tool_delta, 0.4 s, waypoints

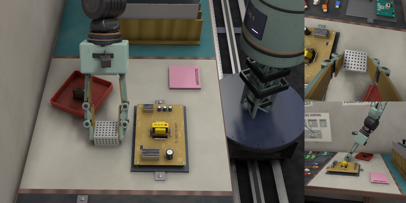R -123 903 683, -1 83 -55, -100 0 1, 64. Base. Camera 941, 0 75 66, 100 0 0

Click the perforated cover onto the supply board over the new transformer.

R541493438500500500489 B500500500
